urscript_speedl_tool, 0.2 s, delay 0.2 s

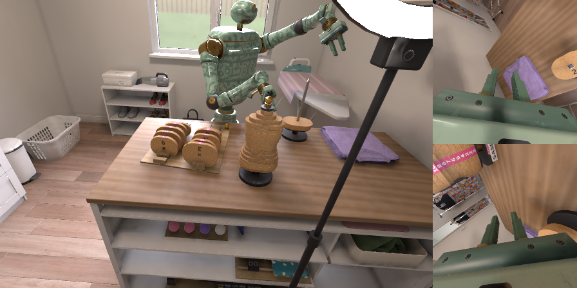R 319 456 1072, 29 56 -77, 8 79 61, 26. L 579 157 1106, 23 70 -68, -41 70 58, 29. Base. Camera 1443, 2 53 85, 100 -5 0

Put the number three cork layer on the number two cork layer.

speedl(in_tool([0.188, -0.137, 0.026, -0.48, 0.00, 0.23]), a=5) # right
rq_move(184) # right
speedl(in_tool([0.000, 0.000, 0.000, 0.00, 0.00, 0.00]), a=5) # left
rq_move(188) # left
set_base([0.000, 0.000, 0.00])
